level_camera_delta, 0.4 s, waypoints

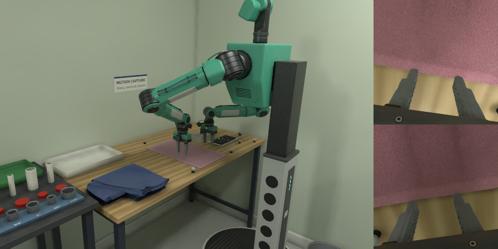R 164 644 1830, 1 100 0, -75 1 67, 50. L -13 641 1634, 0 100 0, 76 0 -65, 50. Base. Camera 702, 1 27 96, 100 -3 0

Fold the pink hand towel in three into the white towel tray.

R502540494 L502541495 B500500500
